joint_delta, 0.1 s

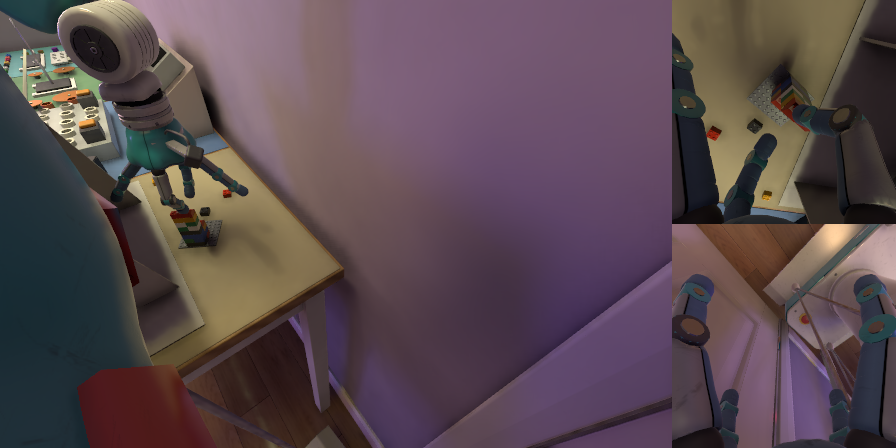R joints 11 39 -86 97 -164 60 172, 121 -222 671, -1 0 -100, 0 100 0, 126, tips 0 -73 123, 72 0 123, 0 72 123, -72 0 123. L joints -6 94 -43 124 63 -48 94, 196 476 895, -2 -1 -100, -59 -81 2, 23, tips 0 19 123, 90 0 114, 0 -18 123, -96 0 108. Torso joints 590. Base. Head 47 45. Camera 130 59 1187, 48 52 -71, 73 -68 0

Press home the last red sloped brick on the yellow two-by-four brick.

R501499500500501503500500r500500500 L501483495483491500493501t500500500i504500496m500500500r500500500 B500500500 E500500
